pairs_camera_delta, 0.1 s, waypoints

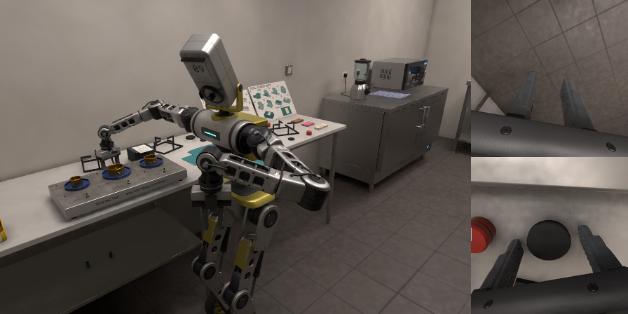R -651 68 1702, 2 93 37, -55 33 -77, 70. L -65 199 955, 3 93 37, 100 -3 1, 30. Base. Camera 702, -3 -93 -37

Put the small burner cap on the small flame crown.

R: position x=+0 y=+0 z=+0 grip=-40 | L: position x=+1 y=+0 z=-1 rotation rx=+0.1 ry=+0.2 rz=+0.4 | base forward=+0 left=+0 turn_left=+0.0
